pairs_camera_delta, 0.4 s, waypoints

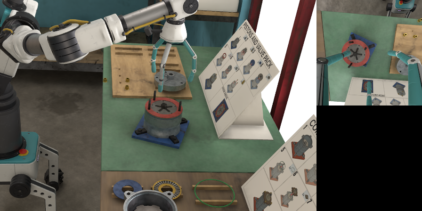R 33 -88 1550, -9 84 53, 35 -47 81, 134, tips 0 -74 199, 63 37 200, -63 37 199. Base. Camera 908, 9 -84 -53

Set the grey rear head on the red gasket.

position x=+18 y=-77 z=+151 rotation rx=+0.2 ry=-2.8 rz=-1.8 grip=-1 index index_x=+0 index_y=+1 index_z=+0 middle middle_x=+0 middle_y=+0 middle_z=+0 | base forward=+0 left=+0 turn_left=+0.0
